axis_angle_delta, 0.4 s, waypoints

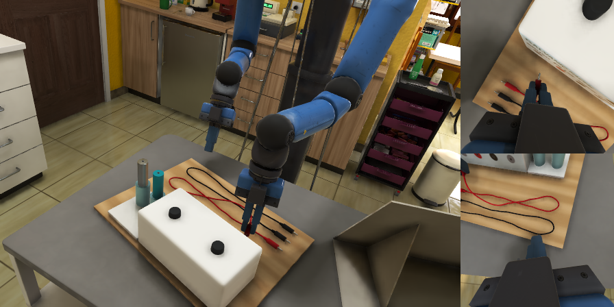R 425 -105 78, 54 14 -83, 24 -97 -1, 0. L 616 126 66, 24 6 -97, 23 -97 0, 10. Base. Camera 1124 272 595, -76 -34 -55, -49 86 15

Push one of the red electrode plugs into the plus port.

right position: 2.3 6.9 -2.1; rotation: 0.14 -0.91 0.39 5.7; gripper: 0.1
left position: 0.6 -1.6 -0.3; rotation: 0.01 0.00 -1.00 16.3; gripper: 0.0
base: 0.0 0.0 0.0
